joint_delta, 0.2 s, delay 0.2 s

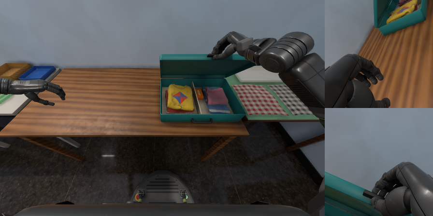R joints 69 61 -44 116 48 -55 55, 565 -226 367, 53 33 -78, 83 0 56, 4, tips 15 39 124, 21 57 125, 4 59 125, -13 61 122, -28 57 109. L joints 81 83 -77 71 135 -72 -74, 450 506 202, 13 -17 -98, -58 79 -21, 36, tips 15 -21 124, 21 -72 125, 4 -72 125, -13 -73 122, -28 -74 110. Torso joints 263. Base. Head 0 48. Camera 101 1 586, 62 0 -78, 0 -100 0

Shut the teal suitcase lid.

R412558517580410560578496t503515494i500495499m500499500r499500501l500499500 L501500500500499500500501t500500500i500500500m500501500r500500500l500500500 B500500500
